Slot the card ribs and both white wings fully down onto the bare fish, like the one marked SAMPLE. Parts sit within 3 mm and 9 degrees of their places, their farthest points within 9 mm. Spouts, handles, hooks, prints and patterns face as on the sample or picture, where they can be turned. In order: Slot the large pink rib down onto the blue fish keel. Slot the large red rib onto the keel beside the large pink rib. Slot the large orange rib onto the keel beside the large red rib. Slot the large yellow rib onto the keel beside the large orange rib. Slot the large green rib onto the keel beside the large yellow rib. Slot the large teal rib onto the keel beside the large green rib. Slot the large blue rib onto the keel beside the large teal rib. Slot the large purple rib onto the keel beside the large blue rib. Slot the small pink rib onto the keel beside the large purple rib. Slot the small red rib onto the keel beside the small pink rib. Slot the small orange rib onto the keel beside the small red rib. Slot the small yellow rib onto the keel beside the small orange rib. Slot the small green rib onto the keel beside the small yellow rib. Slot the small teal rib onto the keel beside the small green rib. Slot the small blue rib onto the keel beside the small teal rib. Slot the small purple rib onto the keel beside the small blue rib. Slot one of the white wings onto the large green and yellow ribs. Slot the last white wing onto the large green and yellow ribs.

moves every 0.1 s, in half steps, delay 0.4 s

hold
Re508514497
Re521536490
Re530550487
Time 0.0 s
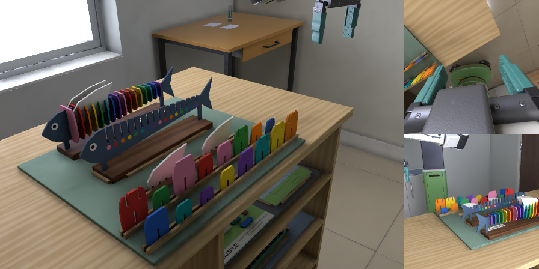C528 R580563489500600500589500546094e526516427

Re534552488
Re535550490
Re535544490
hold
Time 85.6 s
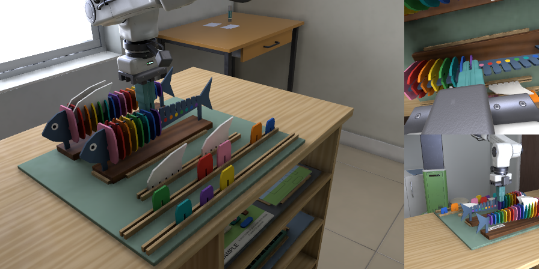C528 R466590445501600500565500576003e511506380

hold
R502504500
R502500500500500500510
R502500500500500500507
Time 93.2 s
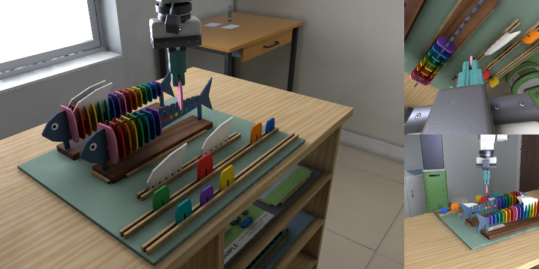C528 R484572440501600500597499525003e510494364

R472504515500462502500e495498526
R479502512500464502500e498502520
R485500508500470500500e498500516
R491500505500478500500
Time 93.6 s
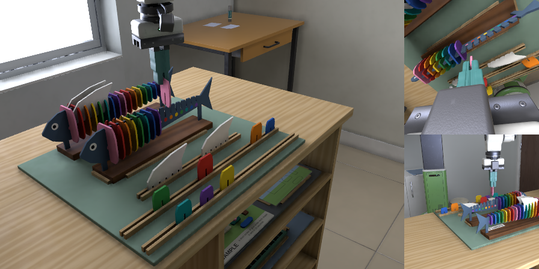C528 R475572445501600500586500551003e509495372

R496500502500488500500
hold
hold
hold
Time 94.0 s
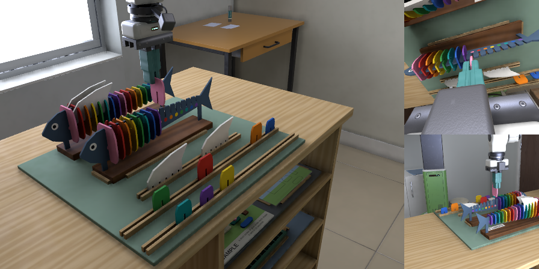C528 R470573448500600500570500572003e508495377

hold
R500506500502500500500
R500514500
R500520498
R502522500
R502524500
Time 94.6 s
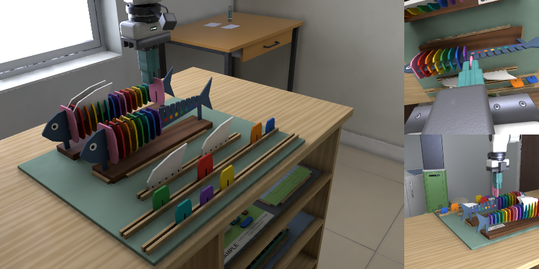C528 R469573448500600500566500575003e508495378

R500528500
R500534500
R500536500
R502534500
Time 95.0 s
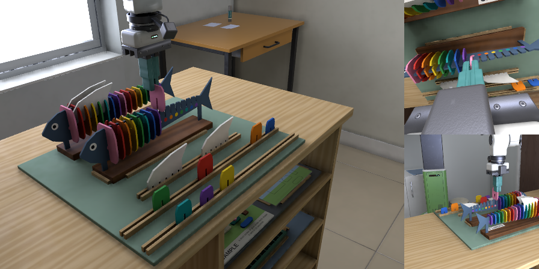C528 R469578448500600500566499575003e508498378

R500534498
R500532498
R500528500
R500522500
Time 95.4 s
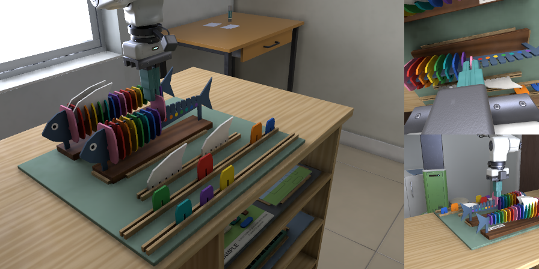C528 R469584448501600500566499575003e509501380

R502516500
hold
hold
R500508498
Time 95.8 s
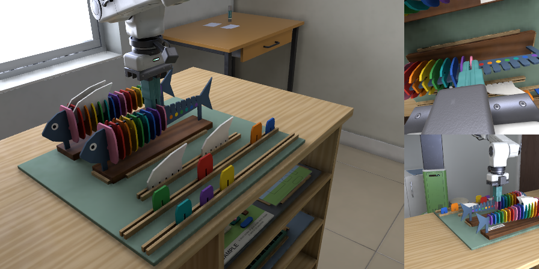C528 R469589448501600500566499575003e511505381

hold
hold
R502504500
R502500500500500500510
R502500500500500500507
R502500500
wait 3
R500498500
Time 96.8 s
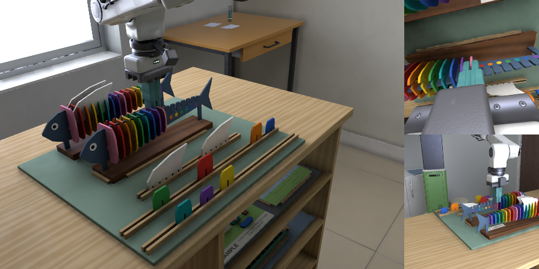C528 R469590448501600500566499575003e511505382

hold
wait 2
R500486500
R500470500e493480493
R502460498500506500500e491474487
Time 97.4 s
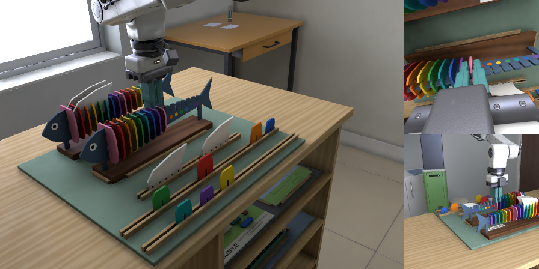C528 R469591448501600500566499575010e511505382

R504462496500514500510e494476481
R507474491500524500500e496484481
R514490485500532500500
R518498480500536500500
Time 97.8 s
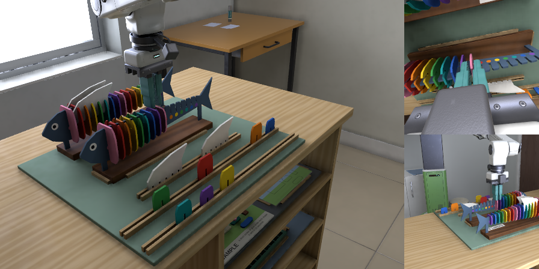C528 R469586448500600500566499575010e510503381

R523500474500538500500
R525498471500538500500
R530500467500538500500
R532502463500538500500e507492456
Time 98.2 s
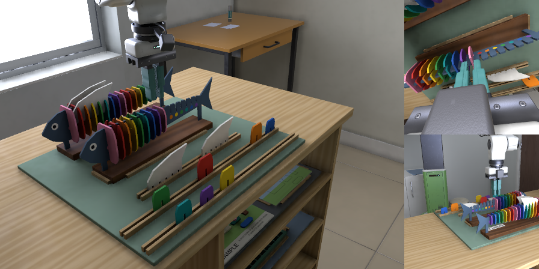C528 R472582446500600500579500561013e509500377

R534502463500538500500
R536504462500538500500
R536510462500538500500
R535514459500536500500
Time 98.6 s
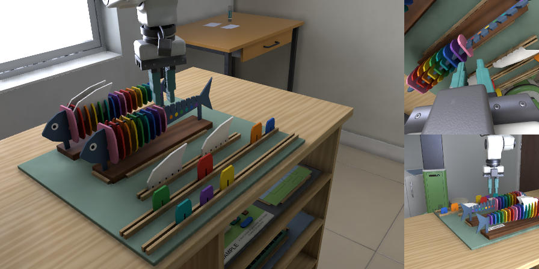C528 R477582439500600501594500535020e511500368

R537518460498536500500
R536520462498538500500
R534522461500538498500e514498467
R532524461500538498500e514496467
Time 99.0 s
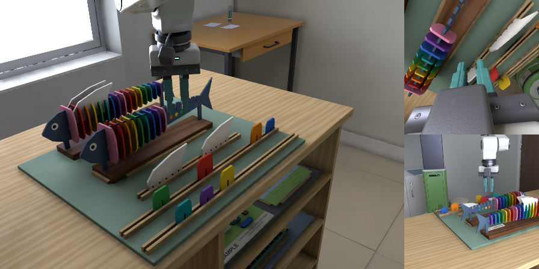C528 R485584431500600501600500507020e513499358

R532524465500538500500e513498471
R530522469500538500500e511496475
R525520473500536500500e510498479
R523518476500536500500
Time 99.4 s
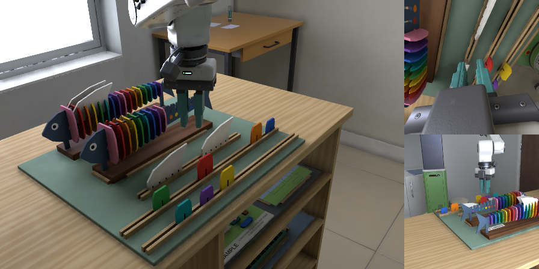C528 R493588422500600500598500479020e517499350

R518516480500536500500
R511510487500532500500
R507504493500524500500
R502502496500512500500
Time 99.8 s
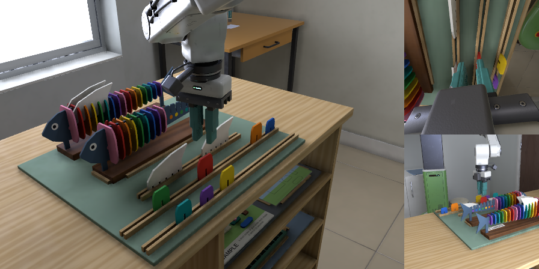C528 R499593416500600500588500453020e519498345

R500500498500504500500
hold
hold
hold
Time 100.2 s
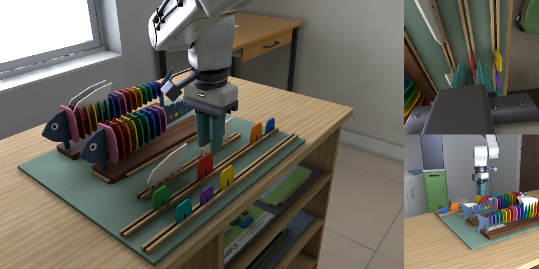C528 R501595413500600500576500435020e520498343

R502510500
R502520500
R500524500
R500522500500500500480
R502518500
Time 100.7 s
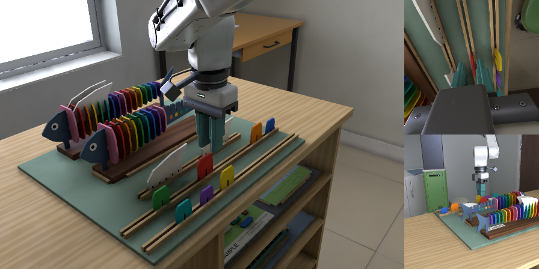C528 R501595413500600500576500435020e520498342

R500510500
R500504500
hold
R500500500
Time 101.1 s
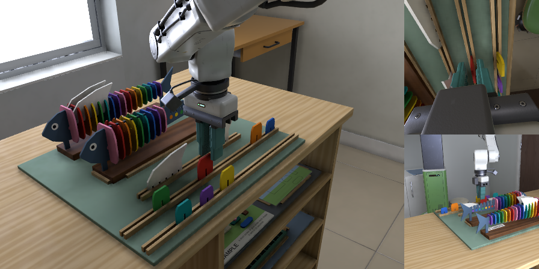C528 R501601413500600500576500435020e521501344

hold
hold
hold
R500484500
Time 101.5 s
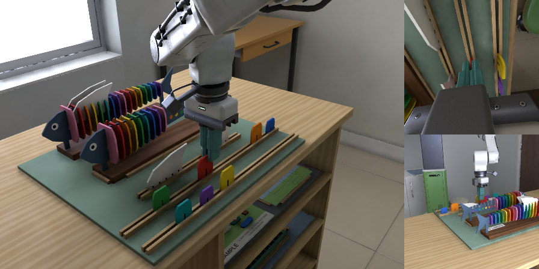C528 R501602413500600500576500435003e521502344

R500466500
R498444502500492500500
R497428506500484500500e491458489
R493416511500474500500e489454493
R488414517500466500500e488458499
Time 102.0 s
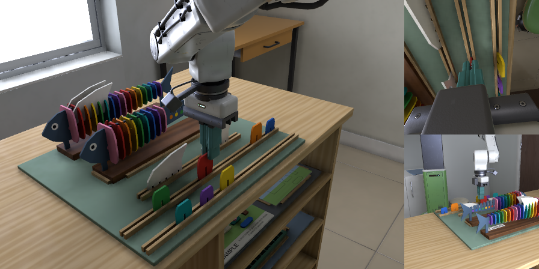C528 R501599413500600500576500435003e521501344

R484424522500462498500
R481438528500462498500
R476462534500462500500
R472484537500464500500
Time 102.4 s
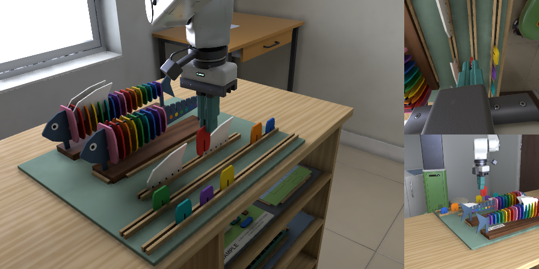C528 R500583415499600500585501447003e519493341

R470496539500464500500
R469500541500462500500
R469500541500462500500
R469500541500464502500e483504546
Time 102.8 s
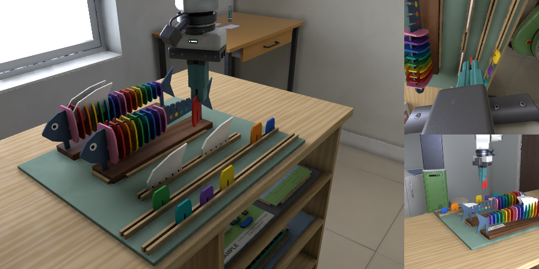C528 R495572421500600500596500473003e516488344

R467500543500464502500e483502548
R467500543500462500500e485504549
R469500543500462500500
R469498543500462502500
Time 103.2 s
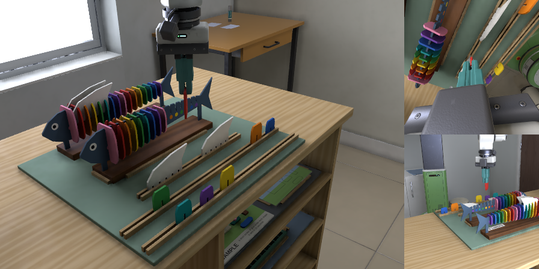C528 R488572430501600500600499501003e513491353

R470500539500464502500
R472498537502464500500
R474498533502462500500
R476500532500462500500
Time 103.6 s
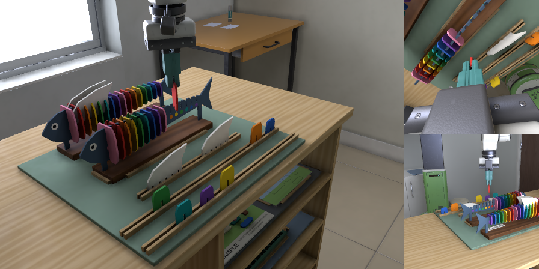C528 R481572439500600500596500529003e509492364

R481502524500464500500
R486504521500464502500
R491508513500470502500e498502520
R493512507500476500500e498502514
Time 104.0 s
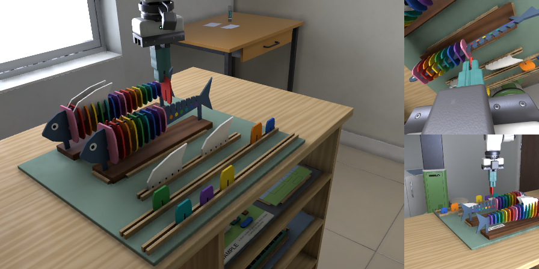C528 R475572447500600500584500555003e508494373

R498506504
R500502502
hold
hold
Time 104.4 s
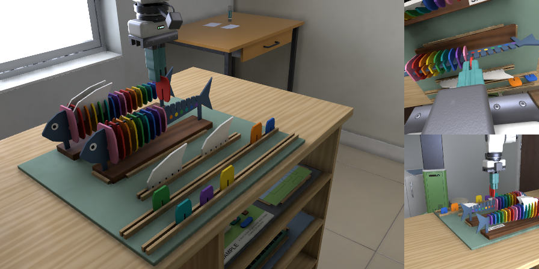C528 R472574451500600500568500573003e507495379

hold
R500506498
R500512498
R502518498
R502522500502500500500
R500526500
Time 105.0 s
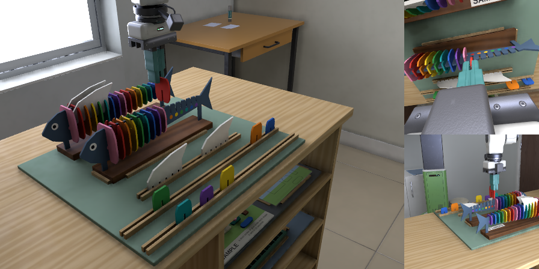C528 R472574452500600500566500575003e507495380

R500528500
R500530500
R500532500
R500534498
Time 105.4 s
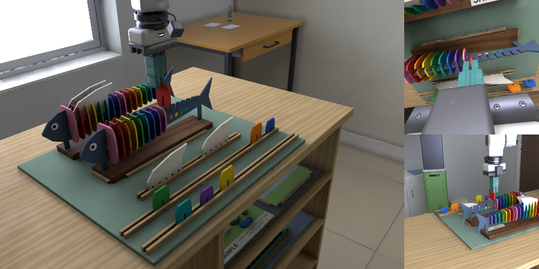C528 R472578451500600500566500575003e508497380

R500532498
R502530500500500500500
R502528500
R502522500
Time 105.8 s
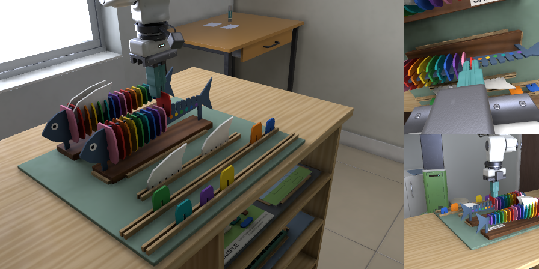C528 R472584451500600501566499575003e509501381

R500518500
hold
hold
hold
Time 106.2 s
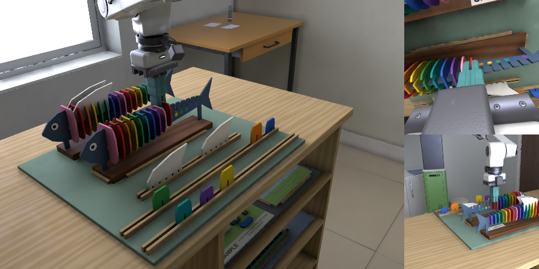C528 R472589451501600501566499576003e510504383

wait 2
R502502500e498494500
R502500500500500502510
R502500500500500500507
hold
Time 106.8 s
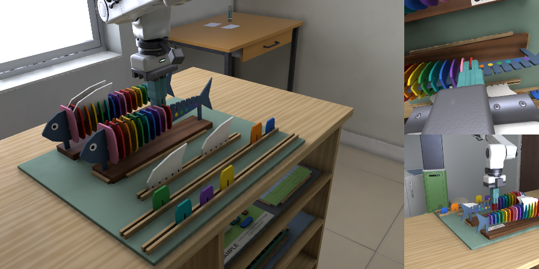C528 R472591451501600501566499576003e511505383

R502500500
hold
hold
hold
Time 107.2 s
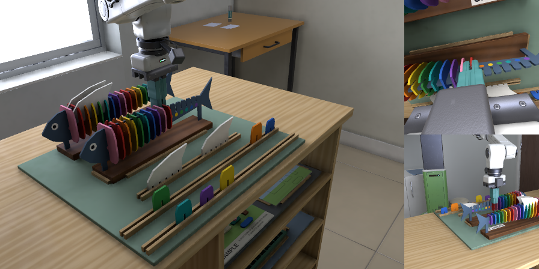C528 R472591451501600501565499576003e510504383

hold
R500486500
R500472500
R502468498500506500500
R506472499500512500510
R514484500500522500500
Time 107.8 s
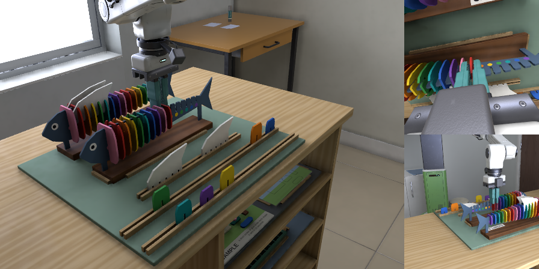C528 R472591451501600501566499576010e510504383

R524494499500532500500
R534498498500538500500
R543498497500538500500e498490482
R551500497500538502500
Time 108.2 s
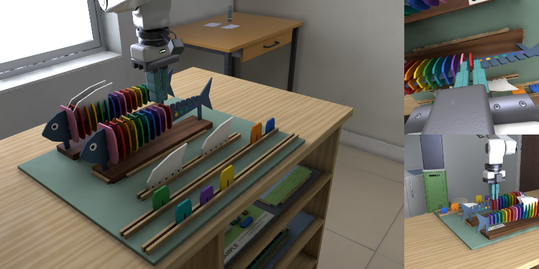C528 R473585451501600501569499573010e509501381

R555500496500538500500
R559500496500538500500
R563502497500538500500
R565504497500538500500
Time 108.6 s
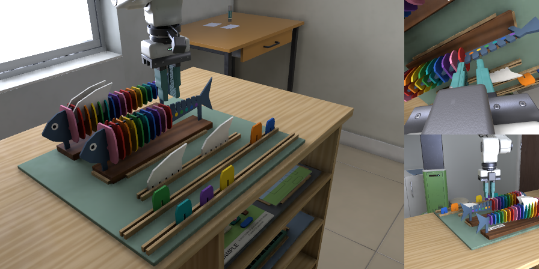C528 R480584451500600501585499552020e509500378

R565508495498538500500
R565512495498538500500e500498496
R565516495500538500500e500498498
R565518497500538498500
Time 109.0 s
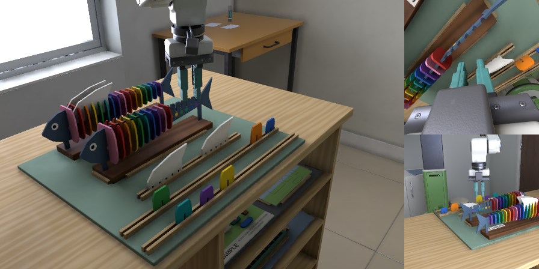C528 R492584450500600501597500526020e510500373

R565520497500536498500
R563520497500536500500
R561520497500538500500
R555520496500538500500
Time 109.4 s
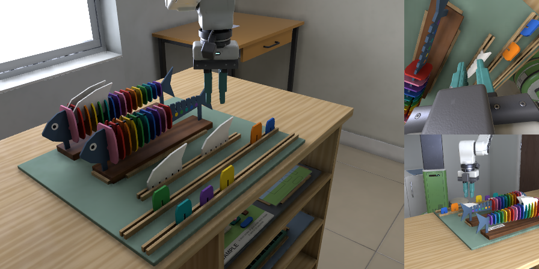C528 R507587449499600500600501497020e510499372

R551520497500538500500
R542516499500538500500
R534512498500536500500
R523508496500532500500e494490515
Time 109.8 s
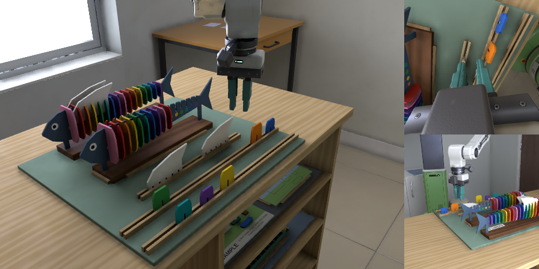C528 R520592449500600500595500469020e510501373

R514504500500524500500
R506502501500512500500
hold
hold
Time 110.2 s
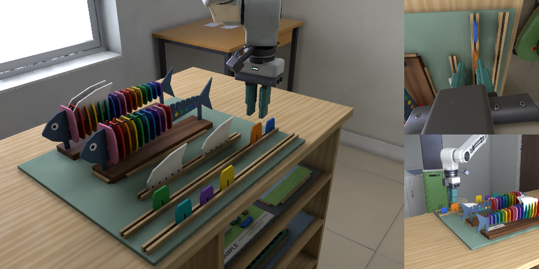C528 R529595448500600500583501444020e510502375

hold
hold
R500508498
R500518498
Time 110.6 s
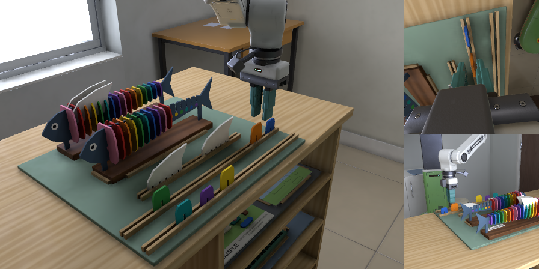C528 R531596448500600500576501435020e510501377

R500524500
R502524500500502500480
R502518500
R500510500
R500504500
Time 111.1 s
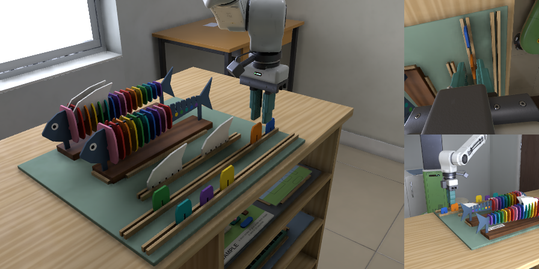C528 R531599448500600500576500435020e510502377

hold
R500500500
hold
hold
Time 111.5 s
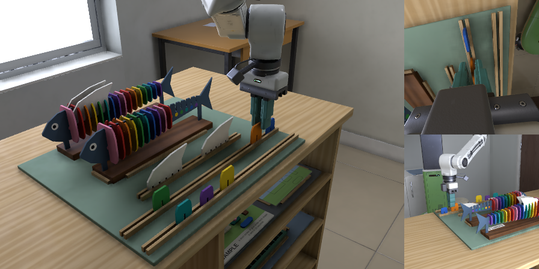C528 R531602448500600500575500434010e511504378

hold
R500486500
R500466500500498500500
R496444500500492500500
R492428501498484500500
R484418502498474500500
